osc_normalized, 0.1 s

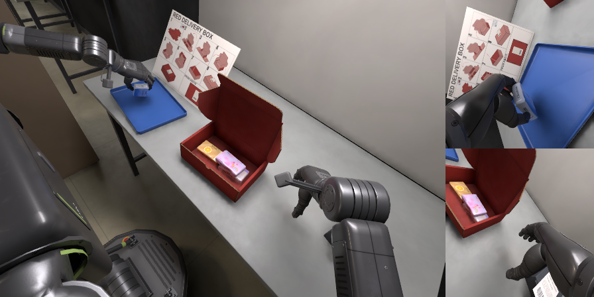R 474 -291 164, 0 0 -100, 87 49 0, 84, tips 15 -3 124, 21 96 125, 4 96 125, -12 96 121, -28 97 106. L 443 427 85, 17 34 -93, -89 45 0, 48, tips 15 -15 124, 21 -79 126, 4 -79 125, -12 -73 122, -27 -75 109. Base. Camera 130 -290 635, 50 38 -78, 71 -70 11

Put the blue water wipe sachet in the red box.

[0.000, 0.000, 0.000, 0.000, 0.000, 0.000, -0.75, 0.000, 0.000, 0.000, 0.000, 0.000, 0.000, 0.000, 0.000, 0.000, 0.000, 0.000, 0.000, 0.000, 0.000, 0.000, 0.007, -0.013, 0.002, 0.010, 0.004, 0.087, 0.02, 0.000, 0.000, 0.000, 0.000, 0.000, 0.000, 0.000, 0.000, 0.000, 0.000, 0.000, 0.000, 0.000, 0.000, 0.000, 0.000, 0.000, 0.000]
